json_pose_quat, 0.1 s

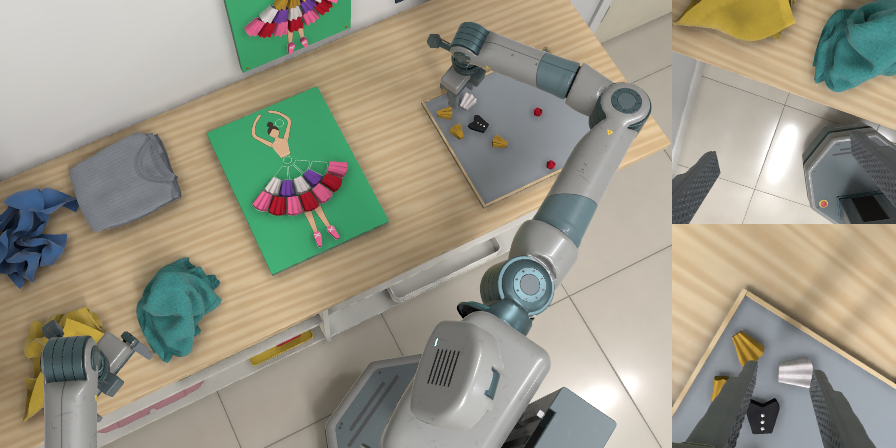R 430 -681 869, -1 -12 -99, -7 -99 12, 52. L 560 322 1105, 0 0 -100, 0 -100 0, 128. Base. Camera 118 228 2479, 21 -27 -94, -81 -59 -1
{"right": {"position": [0.430, -0.681, 0.869], "rotation": [0.061, 0.998, -0.033, -0.003], "gripper": 0.052}, "left": {"position": [0.560, 0.322, 1.105], "rotation": [0.000, -1.000, -0.001, 0.001], "gripper": 0.128}, "base": [0.000, 0.000, 0.000]}

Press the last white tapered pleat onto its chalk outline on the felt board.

{"right": {"position": [0.419, -0.703, 0.850], "rotation": [0.068, 0.998, 0.012, -0.001]}, "left": {"position": [0.560, 0.322, 1.104]}}
